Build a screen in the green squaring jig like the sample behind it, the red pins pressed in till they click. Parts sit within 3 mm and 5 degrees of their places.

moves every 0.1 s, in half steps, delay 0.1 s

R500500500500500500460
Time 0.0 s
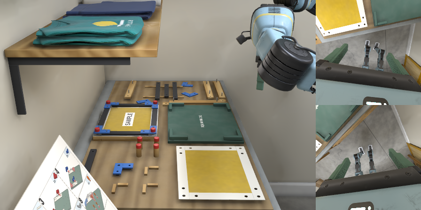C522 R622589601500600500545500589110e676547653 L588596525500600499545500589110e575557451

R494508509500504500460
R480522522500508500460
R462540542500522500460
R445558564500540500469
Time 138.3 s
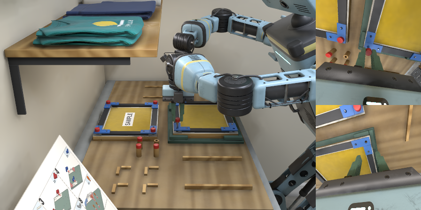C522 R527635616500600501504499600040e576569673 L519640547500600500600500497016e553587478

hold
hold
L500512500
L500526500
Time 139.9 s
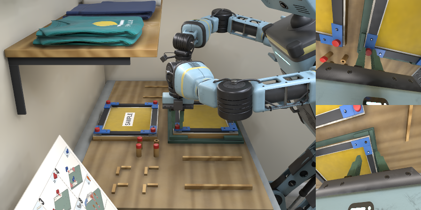C522 R527635616500600501504499600040e576569674 L519646547500600501600500497017e553590478

L500500500499502498518
hold
L500500500500500500500
hold
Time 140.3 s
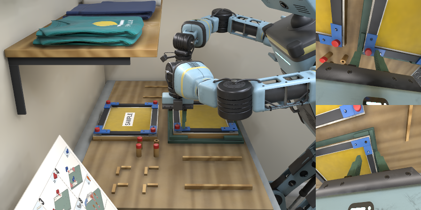C522 R527635616500600501504499600040e576569673 L519646547501600500600499496034e553590478

L500496500
L497480497
L489462487
L470460455
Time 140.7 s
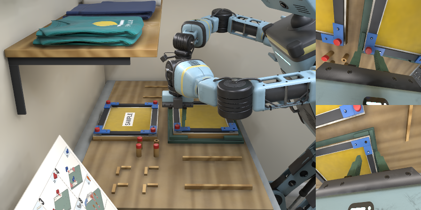C522 R527635616500600501504499600040e576569673 L519643547501600500600500496035e553589478

L449468423
L435480405
L434492401e510488461
L445504416e509494471
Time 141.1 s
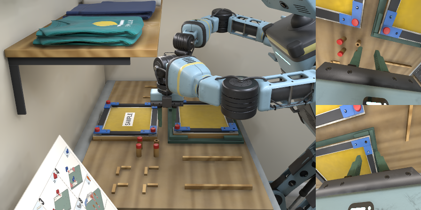C522 R527635616500600501504499600040e576569673 L507637530501600500600499496035e555586471

L458512436e507500481
L476518465
L489518485
L497508497
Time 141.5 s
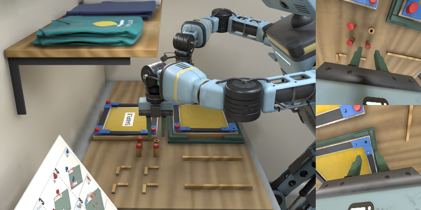C522 R527635616500600501504499600040e576569673 L500640519501600500600499496035e556585466

hold
L500500500
hold
L500502500
L500512500
L500526500
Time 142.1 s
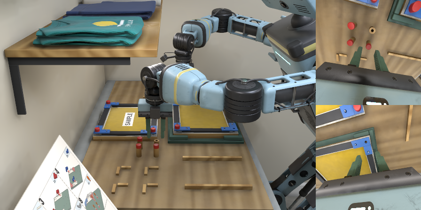C522 R527635616500600501504499600040e576569673 L499641518501600500600499496035e556586466

L502534500
L502534500500498500500
L502528500
L500520500
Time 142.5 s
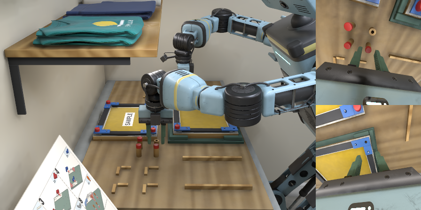C522 R527635616500600501504499600040e576569673 L500647518501600500600499497035e556589466

L500512500
L500504500
hold
hold
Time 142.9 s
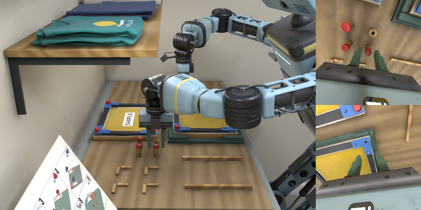C522 R527635616500600501504499600040e576569673 L500650518501600500600499497035e556591467

L500500500500500500466
hold
hold
hold
hold
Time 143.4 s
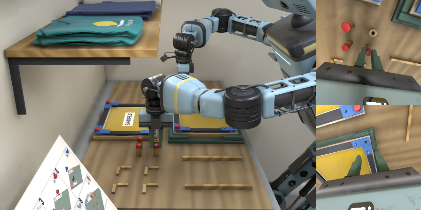C522 R527635616500600501504499600040e576569673 L500650518501600500600499497017e556591467

hold
L500492500
L500478500
L500462500
L500450500
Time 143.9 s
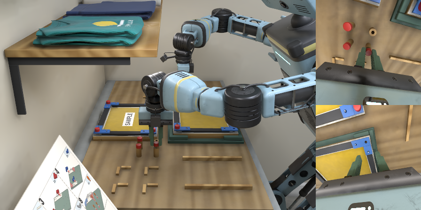C522 R527635616500600501504499600040e576569673 L500646518501600500600499497016e556589466

L504446501
L509452504
L534462513e504478484
L571472528e512484468
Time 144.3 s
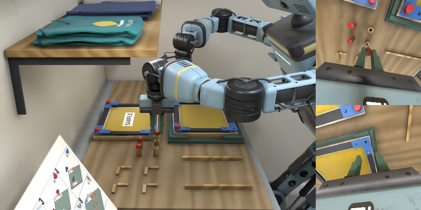C522 R527635616500600501504499600040e576569673 L503635520500600500600500497016e557584464

R500500500 L600482537e512494468
L613492543e511502474
L617500544e509506482
L618502546e504506493
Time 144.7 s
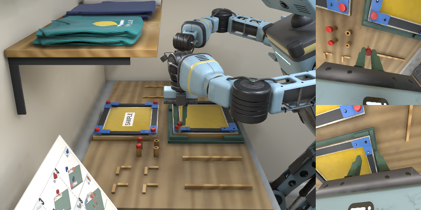C522 R527635616500600501504499600040e576569673 L526633528500600500600500497016e559584458

L618500546e499504504
L618502546e495504513
L618502546e490504524
L618502546e485504535
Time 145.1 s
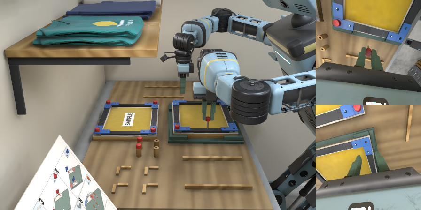C522 R527635616500600501504499600040e575569673 L552633537500600500600500497016e558584461

L605506543
L582512533
L556518522
L528520511
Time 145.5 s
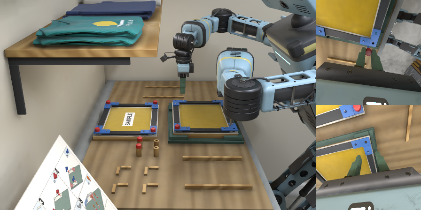C522 R527635616500600501504499600040e575569673 L570635544500600500600500497016e555586469

L509514504
hold
L500500500500502500500
hold
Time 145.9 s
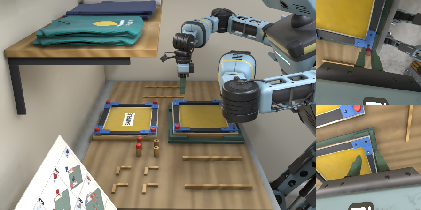C522 R527635616500600501504499600040e575569673 L572637545501600500600499496016e555587470

hold
L500502502
L499504504502500500500
L499508504
L500510502
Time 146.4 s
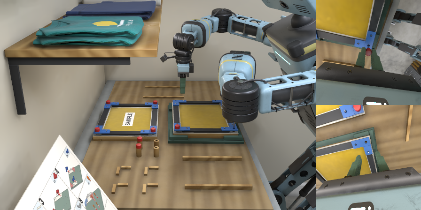C522 R527635616500600501504499600040e575569673 L572637545500600501600500496016e555588470

L500512500
L500512500
L500510500
L500506500
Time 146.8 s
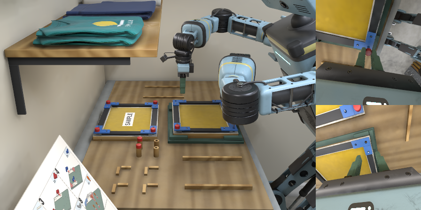C522 R527635616500600501504499600040e575569673 L572640546500600501600500496016e555590470

hold
hold
L500502500
L500512500
L500524500
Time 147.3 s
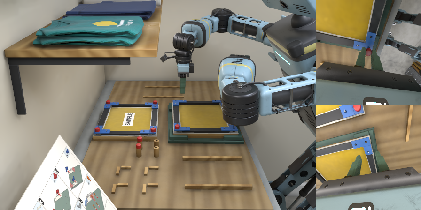C522 R527635616500600501504499600040e575569673 L572640546500600501600500496016e555590470

L500532500
L500536500
L500540498
L500540498
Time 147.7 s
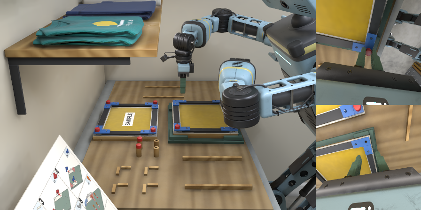C522 R528635616500600501504499600040e575569673 L572644546500600501600500496016e556592470

L500530498
L500526500
L498514500
L498502500
